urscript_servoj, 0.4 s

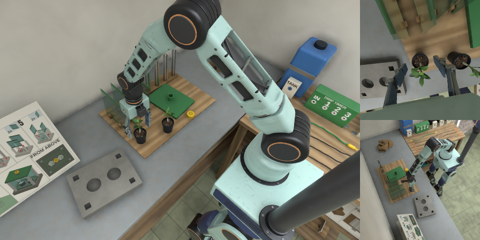R joints -20 46 -9 103 12 33 8, 508 117 102, -1 0 -100, -6 -100 0, 85. Torso joints 438. Base. Camera 35 426 869, 39 -48 -78, -73 -69 6
servoj([-0.3533, 0.7999, -0.1494, 1.7896, 0.2024, 0.5794, 0.1324])
rq_move(97)
set_torso([0.438])
set_base([0.000, 0.000, 0.0000])

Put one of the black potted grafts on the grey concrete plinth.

servoj([-0.3412, 0.8564, -0.1343, 1.7817, 0.2105, 0.5251, 0.1238])
